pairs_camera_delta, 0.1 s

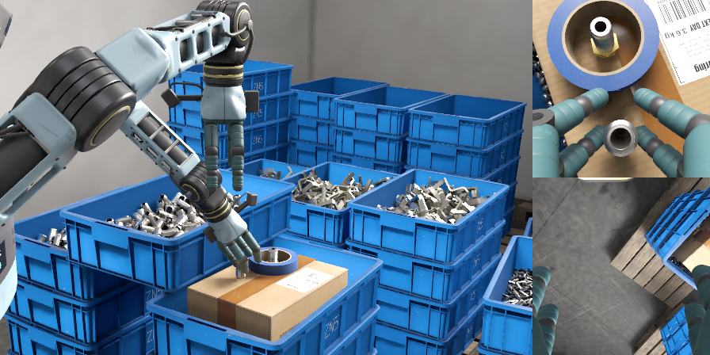R -66 -11 1128, -2 96 27, -10 -27 96, 112, tips 19 -66 131, 19 66 131, -19 66 131, -19 -66 131. L -44 179 1601, 40 77 50, 53 25 -81, 20, tips 19 18 131, 19 -18 131, -19 -19 131, -19 18 131. Camera 1271, 2 -96 -28

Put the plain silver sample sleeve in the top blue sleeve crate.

R: position x=+0 y=+0 z=+0 rotation rx=+0.1 ry=+0.0 rz=+0.0 | L: position x=+0 y=+0 z=+0 grip=-8 thumb thumb_x=+0 thumb_y=-5 thumb_z=+0 index index_x=+0 index_y=+4 index_z=+0 middle middle_x=+0 middle_y=+2 middle_z=+0 ring ring_x=+0 ring_y=-2 ring_z=+0
